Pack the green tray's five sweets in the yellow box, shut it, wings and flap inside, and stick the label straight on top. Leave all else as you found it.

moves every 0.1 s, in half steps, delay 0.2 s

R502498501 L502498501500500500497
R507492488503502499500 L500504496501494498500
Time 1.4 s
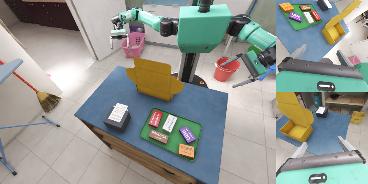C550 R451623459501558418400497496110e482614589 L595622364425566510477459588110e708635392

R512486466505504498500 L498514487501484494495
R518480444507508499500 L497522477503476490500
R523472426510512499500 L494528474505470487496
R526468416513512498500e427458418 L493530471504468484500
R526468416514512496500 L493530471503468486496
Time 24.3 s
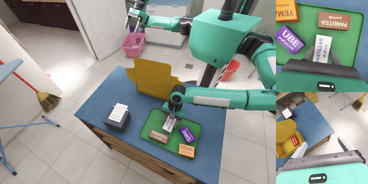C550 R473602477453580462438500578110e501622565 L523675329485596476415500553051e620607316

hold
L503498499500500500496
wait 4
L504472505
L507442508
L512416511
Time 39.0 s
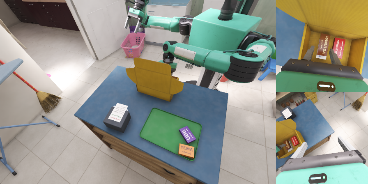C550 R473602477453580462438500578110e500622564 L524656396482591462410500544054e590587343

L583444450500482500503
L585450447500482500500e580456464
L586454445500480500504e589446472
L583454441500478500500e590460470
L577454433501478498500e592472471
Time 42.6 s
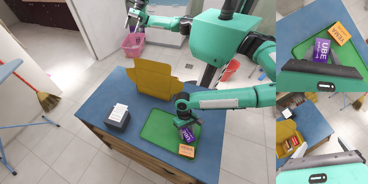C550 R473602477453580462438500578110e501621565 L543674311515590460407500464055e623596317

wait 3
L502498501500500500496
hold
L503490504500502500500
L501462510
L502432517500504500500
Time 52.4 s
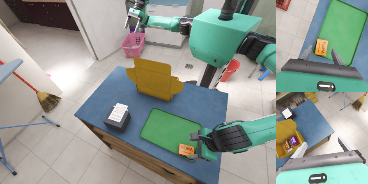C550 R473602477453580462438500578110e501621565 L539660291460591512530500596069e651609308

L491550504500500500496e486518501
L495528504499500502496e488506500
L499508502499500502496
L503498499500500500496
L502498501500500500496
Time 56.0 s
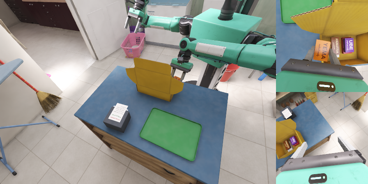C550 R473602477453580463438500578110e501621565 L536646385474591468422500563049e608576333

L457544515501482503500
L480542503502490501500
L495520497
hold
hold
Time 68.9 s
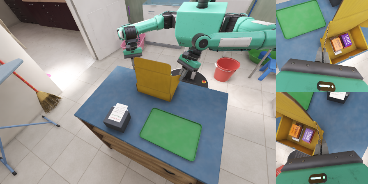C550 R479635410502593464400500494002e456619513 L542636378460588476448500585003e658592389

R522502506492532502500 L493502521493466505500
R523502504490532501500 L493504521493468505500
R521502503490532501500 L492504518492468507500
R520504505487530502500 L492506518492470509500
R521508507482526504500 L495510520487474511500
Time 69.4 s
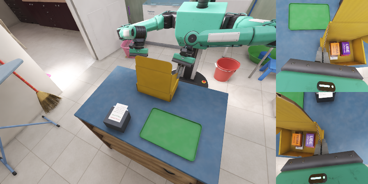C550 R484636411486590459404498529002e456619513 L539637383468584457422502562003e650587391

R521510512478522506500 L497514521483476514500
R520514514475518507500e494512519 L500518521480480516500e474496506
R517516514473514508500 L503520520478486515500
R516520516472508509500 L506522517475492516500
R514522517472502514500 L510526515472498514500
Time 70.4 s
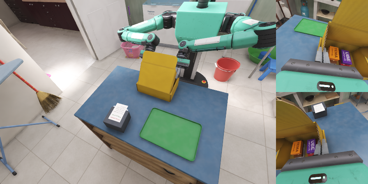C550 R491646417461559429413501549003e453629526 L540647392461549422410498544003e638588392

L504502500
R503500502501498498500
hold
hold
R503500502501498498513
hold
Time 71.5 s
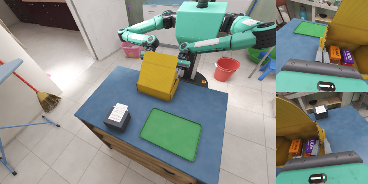C550 R491648418461553425411500546016e453631530 L541649393457542420412500547002e637589392

R519458552507492504500
R513454555514482508503
R503456548517476510500
R496460536519474511505
R491464527521472512500e497466542
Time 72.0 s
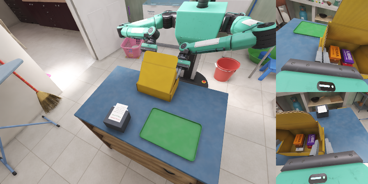C550 R495638431466557425407493537023e452626537 L541649393457542420412499547002e637589392

R493464521521472512506e497466530
R496462516521474512500
R497460510521474512507
R496460503521474512500
R497460496521472512509
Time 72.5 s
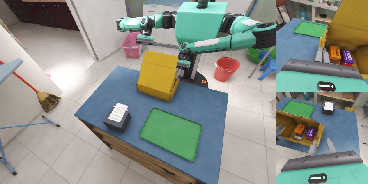C550 R492629437477567429403480512034e451617547 L541649393457542420412500547002e638589392

R499460486519472511500
R500458479519474511510
R502456476521474512500
R502456471521474512509
R503458470521474512500
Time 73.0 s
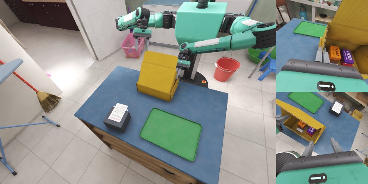C550 R491617433488579440407470478060e451611539 L541649393457542420412500547002e638589392

R504462468519474511506
R507468467519472511500
R512474466520472514504
R517484461520474514500
R522492457519474511500
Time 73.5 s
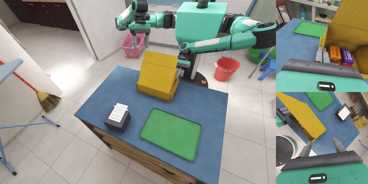C550 R492607424494589455420468448079e454603522 L541649393457542420412500547002e638589392

R527504451519474511500
R531512449518474513500e534478427
R535516446520474514500e538464436
R534518448519474511500e542464438
R530516455516478509500e539480444
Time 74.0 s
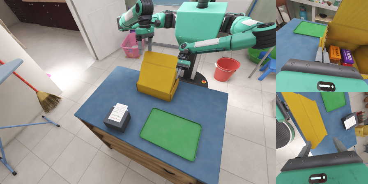C550 R498608411493596471440473424079e462596503 L541649393457542420412500547002e637589392

R524514465512482507500e533484454
R515506481506490506500e520486477
hold
hold
hold
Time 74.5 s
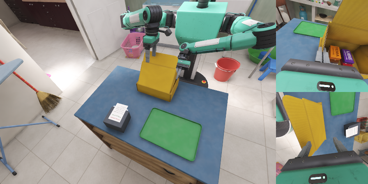C550 R504612401490598482455479413079e471589491 L541649393457542420412499547002e637589392

R508510518500502500500 L502500501500498500492
R515522534501506498500
R515526534504504497500
R514526528506502497500
R512532523509500496503
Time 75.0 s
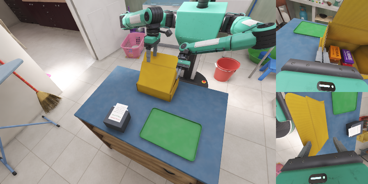C550 R506614405490598482453479414078e469590493 L541649393457542420412499547002e637589392

R512540520509498496503
R508544514510500494500
R505544507512500495500
R503542502512500495500
R501540498509500496492
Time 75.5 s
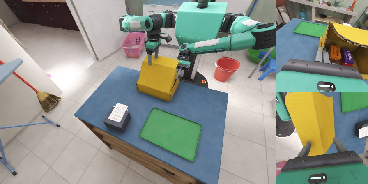C550 R508623410494599489452488413080e467595494 L541650393457542420412499547002e637589392

R499536497506500497500
R497532496504500497494
R497528496500500500500
R497522494496500503492 L502494501
R497518494493498505500
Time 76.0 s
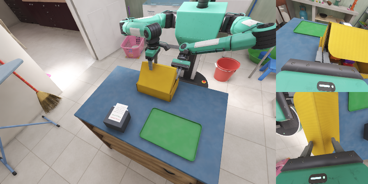C550 R508633410499600497451497413066e467600492 L541650393457543420412499547002e637589392

R498512495487500507491 L502496501497500501500
R497508494483500509500
R498506495485500510497
R497506494486500508500
R497504494490500506500
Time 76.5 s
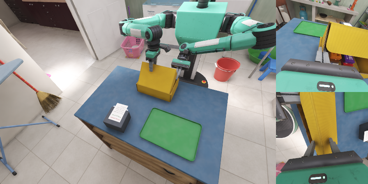C550 R507636408493599487453485413048e466601494 L541650392457543420412500547002e637589392

L501496503
hold
hold
R501502498497500501496
hold
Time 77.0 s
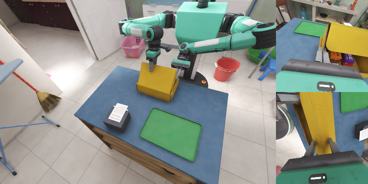C550 R507637407490598482453479414048e465602495 L541650392458543420411500547002e637589392

hold
hold
L502496501499500502514
hold
hold
hold
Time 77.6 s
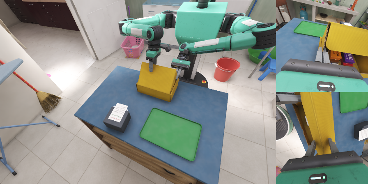C550 R507637407490598481453478414045e465602495 L541650392458543420411500547006e637589392

L505496507
L518484529
R501502503499502502500 L533472548501500498500e510476503
R504506505494502503500 L551466536511500492500e538468501
R505510507491500504500 L566464509520500488500e575470497
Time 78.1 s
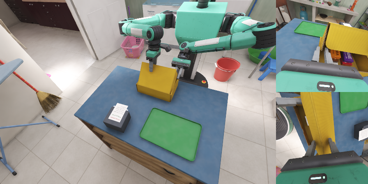C550 R507637407490598481453478414045e465602495 L542648395457542420412499547016e637588393

R506514510486500508500 L570470489527500485500e598478493
R508520514480500512500 L567474478529500484500e600484497
R509526517476500514500 L566472477529500484500
R509528517476500514500 L566472477529500484500
R508526514478500511500 L566472477529500484500
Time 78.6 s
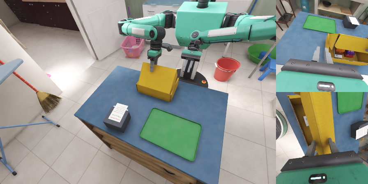C550 R507639409484595472455467417045e462604500 L557640398462559428412500547016e657580392

R508522511482500508500 L565474479528500486500
R505514507490500506500 L555478483523500488500e560498511
L541482489519500490500
L522490494
hold
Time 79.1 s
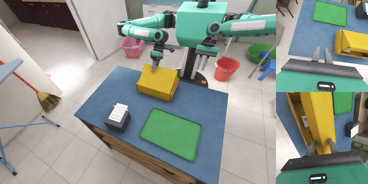C550 R509646412474584453460446426045e459607505 L576633391473582449412500547016e680580394

hold
hold
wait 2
L500498500
L500498500501500498500
hold
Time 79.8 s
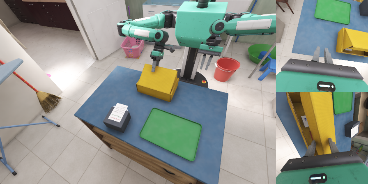C550 R509646412474584453460446426045e459607505 L578632390474585453412499547016e683580395

hold
hold
R501506503495498502500
R501514503490496506503e493508512
R502518505490498506500e494508510
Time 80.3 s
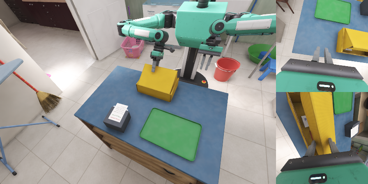C550 R509646412474584452460446426045e459607505 L578631390475585453412500547016e683579395

R503518506493500505500
R503516506499500502500
R503514506506500497503
R502510508518500489500
R504506509528500486505
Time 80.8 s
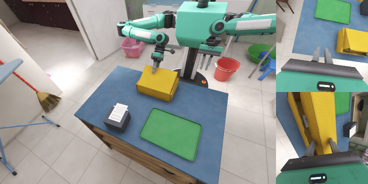C550 R510651414472580447463440429053e458609507 L578631390475585453412500547016e683580395

R504502509531500485500
R505500507527500485525
R503500506517500491500
R503498504506500497500
R503496504
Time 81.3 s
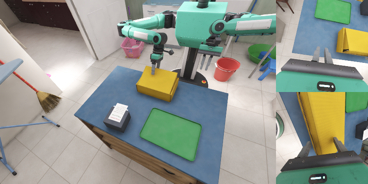C550 R511652416483593467457463418084e459608504 L578632390475585454412500547016e683580395

R503498504
R507506513501500498500
R511516522503500499500
R510522519503500499500
R507528513
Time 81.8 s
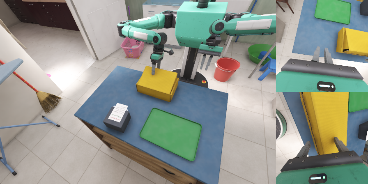C550 R512653418484594469456465417085e459609504 L578632390475585453412500547016e683579395

R505530507
R502526505
R503522504
R501518503
R501512503
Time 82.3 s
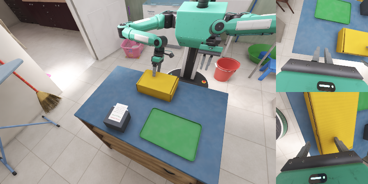C550 R513659420484594469456465417085e459612505 L578632390475585453412500547016e683579395

R501508503
hold
hold
R501470503497498501497e502480501
R495436502494498503492
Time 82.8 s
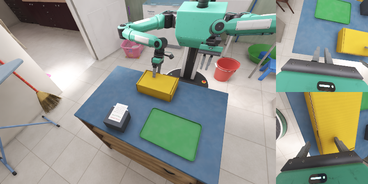C550 R513662420484594469457465417085e459613505 L578631390475585453412500547016e683579395

R478418483484498507500
R460424461475496511492
R440448439470496513500
R428474425467496514500
R422488422469496515492
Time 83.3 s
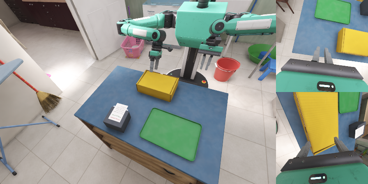C550 R507646414479587455462450422078e458607508 L578631390475585453412500547016e683580395

R422494422471496516500e496516507
R425500421473496512492
R425506421475496511500
R424512423476496510492
R426516424479496509500
